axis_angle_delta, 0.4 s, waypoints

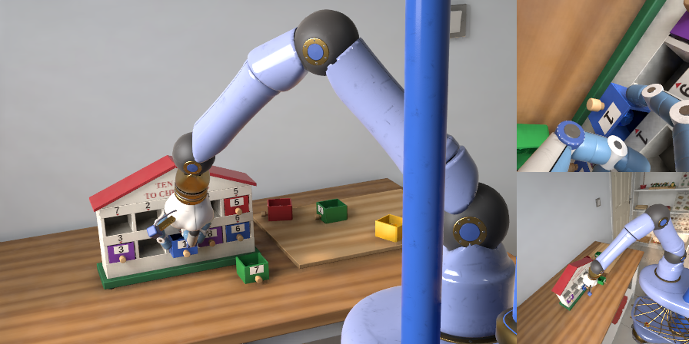R 499 342 76, 48 1 -88, 88 2 48, 49, tips 0 29 102, 32 15 148, -30 15 148. Base. Camera -856 625 683, 90 -29 -32, -32 -95 -5

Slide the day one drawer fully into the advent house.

position: 0.3 0.0 0.0; rotation: 0.63 -0.77 -0.04 0.1; gripper: 3.4; thumb: 0.0 0.0 0.0; index: -0.9 -0.2 -0.1; middle: 0.9 -0.1 -0.2
base: 0.0 0.0 0.0
